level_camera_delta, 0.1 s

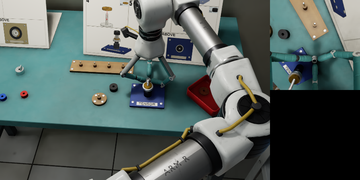R 33 750 616, 0 100 0, 90 0 43, 18, tips 0 -16 167, 13 8 167, -13 8 167. Base. Camera 1622, -1 78 62, 100 1 0

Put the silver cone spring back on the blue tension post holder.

R500507501500500500501t500500500i500500500m500500500
